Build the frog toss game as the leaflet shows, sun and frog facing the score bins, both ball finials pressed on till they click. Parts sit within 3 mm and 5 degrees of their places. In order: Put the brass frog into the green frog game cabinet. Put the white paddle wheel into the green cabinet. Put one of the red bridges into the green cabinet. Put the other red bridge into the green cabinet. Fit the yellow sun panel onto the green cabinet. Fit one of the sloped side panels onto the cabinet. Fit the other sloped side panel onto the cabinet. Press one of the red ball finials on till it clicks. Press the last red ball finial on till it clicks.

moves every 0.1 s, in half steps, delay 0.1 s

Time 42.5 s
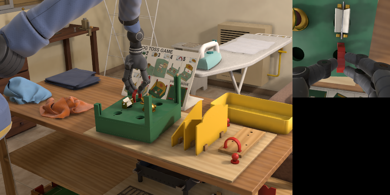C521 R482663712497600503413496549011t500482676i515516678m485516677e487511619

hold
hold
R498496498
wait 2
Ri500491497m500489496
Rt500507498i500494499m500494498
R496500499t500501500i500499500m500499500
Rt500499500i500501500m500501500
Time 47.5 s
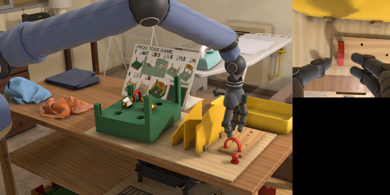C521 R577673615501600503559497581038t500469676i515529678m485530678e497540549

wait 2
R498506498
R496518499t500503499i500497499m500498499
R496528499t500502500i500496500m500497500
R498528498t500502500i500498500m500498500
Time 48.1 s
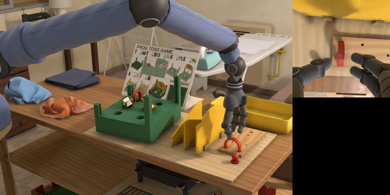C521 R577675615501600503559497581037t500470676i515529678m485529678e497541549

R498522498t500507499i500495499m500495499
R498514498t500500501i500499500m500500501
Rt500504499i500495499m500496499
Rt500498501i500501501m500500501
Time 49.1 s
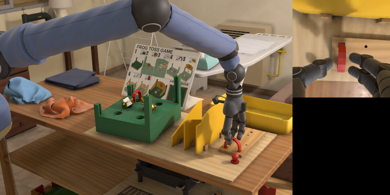C521 R577681615501600503559497581030t500473677i515525678m485526678e498544549

Rt500505500i500495500m500494500
Rt500505500i500495500m500494500
Rt500505500i500495500m500494500
Rt500505500i500495500m500494500
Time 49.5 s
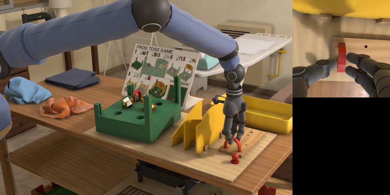C521 R577681615501600503559497581016t500480677i515519678m485518678e498544549

Rt500501500i500498500m500499500
Rt500505498i500496498m500496498
Rt500510496i500492497m500492497
Rt500514494i500490496m500489496
hold
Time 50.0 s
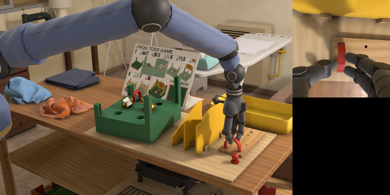C521 R577681615501600503559497581012t500482676i515516678m485516678e498544549

Ri500489496m500489496
Rt500513495
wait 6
R498480498
R496462499
R496440499
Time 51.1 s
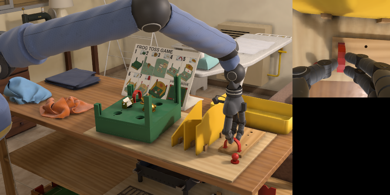C521 R577680615501600503559497581011t500483676i515516678m485516678e498544549

R494422501500496500500
R489398506500488500500
R479386509500480500500
R470378515500470500500e473430510
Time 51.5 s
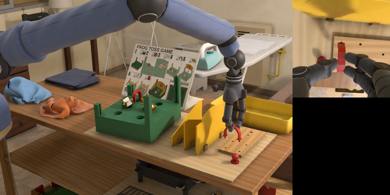C521 R576666615501600503556497583011t500483676i515516678m485516678e494535548

R458380520500464502500e470426515
R444386530500460502500
R432396534500460500500
R419408540500460500500
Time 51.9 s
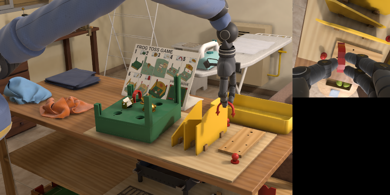C521 R568641620501600503535496594011t500483676i515516678m485516678e486518548

R408422546500458502500
R398440551498458502500
R393454554500460502500e473460510
R389468557500460502500
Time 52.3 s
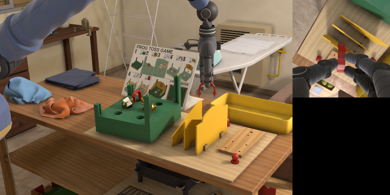C521 R550625629501600503506497600011t500483676i515516678m485516678e477505547

R385478559500458502500
R383490559500458502500
R383502557501460504500
R385512557501460504500e507498517
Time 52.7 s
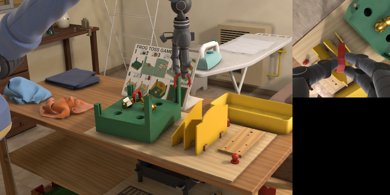C521 R527621642500600503476498597011t500483676i515516678m485516678e472499548

R385518559502458502500e511500523
R385526559502458502500e516506528
R385532557502460502500e523512535
R389540555501460504500e528518542
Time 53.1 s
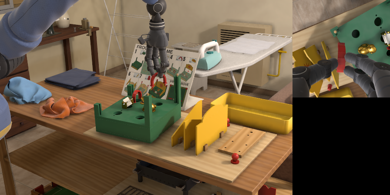C521 R504624654499600502449498586011t500483676i515516678m485516678e473497553

R391546554503458504500e532520552
R393556554502458502500
R396560551502460502500
R406566546502466502500
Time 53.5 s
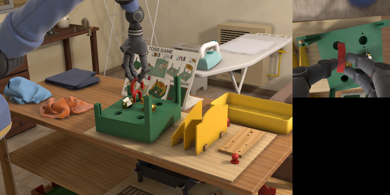C521 R482634665498600502426497567011t500483676i515516678m485516678e478499565

R417570540502472502500
R434568532502480502500
R451564521503490504500e528534556
R471552512502496502500e524532537
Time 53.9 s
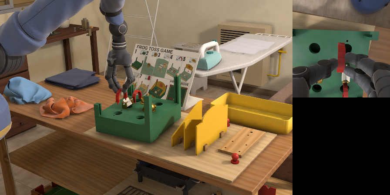C521 R465649674498600501414498550011t500483676i515516678m485516678e485503582

R484538504e521530519
R492520501e515522506
R496506499e510512497
Re505508495
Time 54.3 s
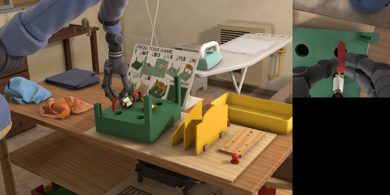C521 R461658676497600501413497549011t500483676i515516678m485516678e488507588

hold
hold
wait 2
R498498500
hold
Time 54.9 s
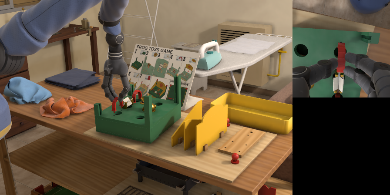C521 R461658676497600502413496549011t500483676i515516678m485516678e488507588

hold
hold
R495502497
R495506497500500502500
hold
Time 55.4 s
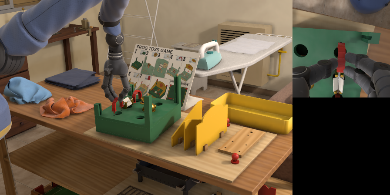C521 R461659675497600502413496549011t500483676i515516678m485516678e488508589

hold
R498496498
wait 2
R497500496
R495502495502500498500
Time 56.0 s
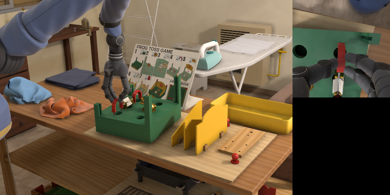C521 R461659675496600502413495549011t500483676i515516678m485516678e489509588

R495504497
R496506499
R498506498
R498506498
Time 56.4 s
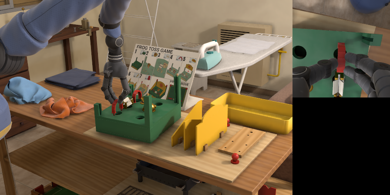C521 R461661675497600503413496549011t500483676i515516678m485516678e489509588

R498508498
R498508498
R498508498
R498506498
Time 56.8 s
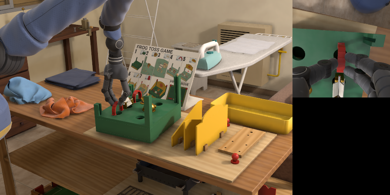C521 R461663675497600502413496549011t500483676i515516678m485516678e490511589

hold
R498496498
hold
hold
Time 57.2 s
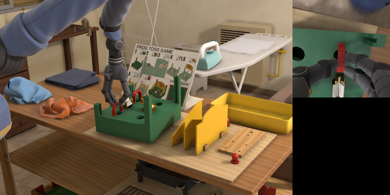C521 R461663675497600503413496549011t500483676i515516678m485516678e490511589

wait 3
Rt500508497i500493498m500492497
Rt500502499i500498499m500498499
Rt500499500i500501500m500501500
Rt500498500i500502500m500502500
Rt500497500i500503500m500503500
Rt500495500i500505500m500506500
Rt500492500i500508500m500508500
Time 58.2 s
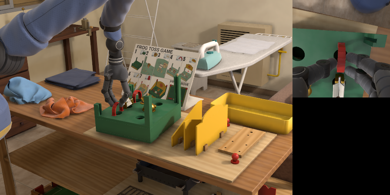C521 R461663675497600502413496549017t500479676i515519678m485519678e490511589

hold
hold
hold
hold
hold
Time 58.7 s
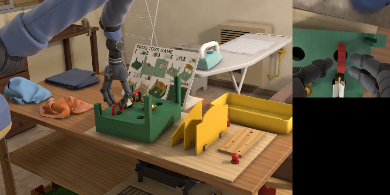C521 R461663675497600503413496549032t500472676i515526678m485526678e490511589

R498492498
R498478498
R504464497
R523450489
R547446479500502500500
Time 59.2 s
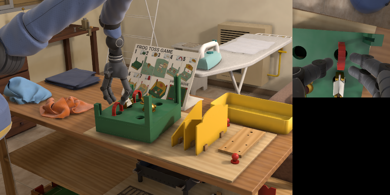C521 R462660675497600503413496549032t500472676i515526678m485526678e489509587

R576450469e487492427
R597458462500504500500e486494429
R609466458498504500500e487496437
R611472456498506500500e489496449
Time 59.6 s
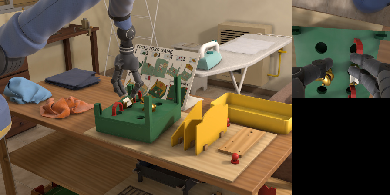C521 R476650669496600503414495550032t500472676i515526678m485526678e486507572

R613478455e488496461
R615482455498504498500e492496471
R614486453498504498500e495500482
R616488453500506498500e499502490
